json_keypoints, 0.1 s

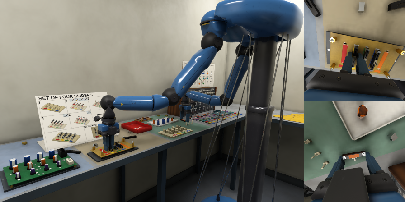R 479 -113 14, 0 -1 -100, 98 -21 0, 66. L 320 702 32, 0 0 -100, 1 -100 0, 16. Base. Camera -473 1162 408, 72 -68 -15, -68 -73 2
{"right": {"points": [478.8, -111.7, 133.5, 436.8, -103.6, 13.4, 520.9, -121.7, 13.6]}, "left": {"points": [319.8, 701.7, 152.1, 320.4, 683.5, 32.1, 320.2, 719.7, 32.0]}, "base": [0.0, 0.0, 0.000]}

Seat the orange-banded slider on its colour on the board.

{"right": {"points": [478.8, -111.5, 145.2, 441.6, -104.5, 25.1, 516.4, -120.6, 25.4]}, "left": {"points": [319.7, 701.9, 158.7, 320.6, 680.5, 38.7, 320.3, 722.9, 38.7]}, "base": [0.0, 0.1, 0.000]}
